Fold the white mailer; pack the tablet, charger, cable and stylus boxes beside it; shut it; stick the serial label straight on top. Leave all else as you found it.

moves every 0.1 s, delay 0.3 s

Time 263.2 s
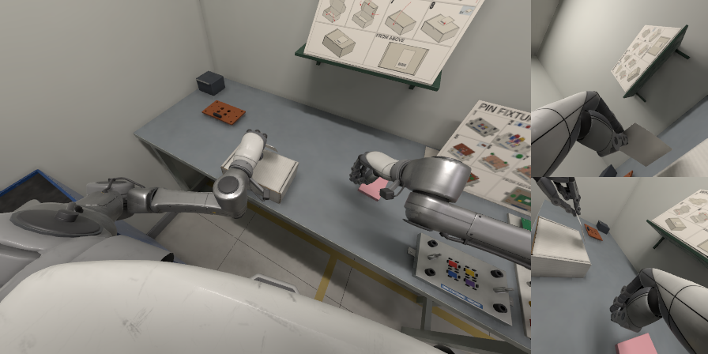C555 R568621339495599510470489595000t518545634i525556635m507554635r489556632e646575252 L500609362514559579471579446000t518456633i518446635m507452568r489453560e398611310 E516555

R445498524492488499500 Lt500479491i504522489m500499498r500499498
R444498523492488499500 Lt500483493i503518492m500500499r500499499
R444498522491489500500 Lt500483493
R447498521492489500500 Lt500483493m500500501r500501501
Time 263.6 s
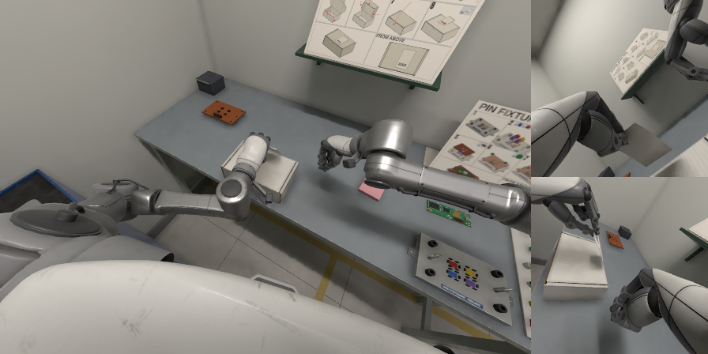C555 R547620349495600497455500589000t518545634i525556635m507554635r489556632e636574273 L500609361515560579470579446000t518456634i518446635m507451567r489453560e398611310 E516555

R466498513496493500500 Lt500483493m500500501
R488498504499498501500 L500499499t500483493
R501499499 Lt500483493
Lt500483493
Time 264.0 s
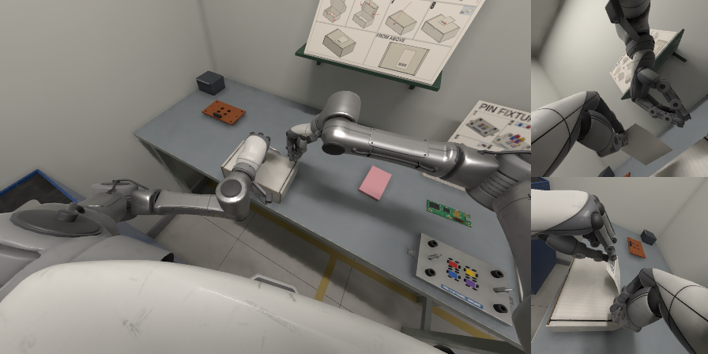C556 R524620358498599483440513579000t518545634i525556635m507554635r489556632e617570297 L500609361515560579470579446000t517456634i519446635m507451567r489453560e399611309 E516555

Lt500483493
Lt500483493
L499500499t500483493
L497507498t500483493
